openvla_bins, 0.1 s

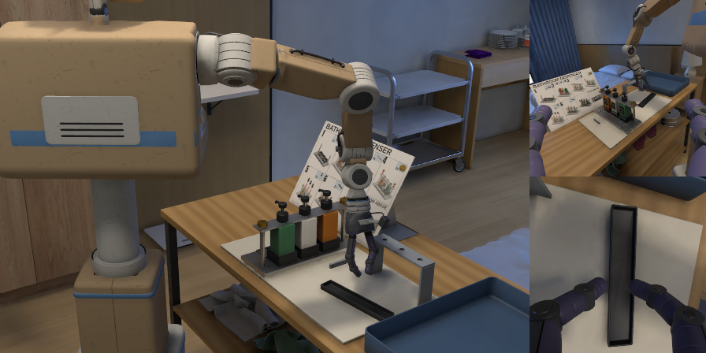R 246 234 1737, 7 100 5, -74 9 -66, 20, tips 0 -19 146, 0 18 147. L -488 -188 1868, 99 12 -11, -16 43 -89, 126, tips 0 75 146, 0 -74 147. Base. Camera 1784, 0 -93 -37

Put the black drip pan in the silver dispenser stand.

128 136 131 128 128 128 41 128 128 128 128 128 128 128 128 128 128 128 128 255 128 128 128 128 128 128 128 128 128
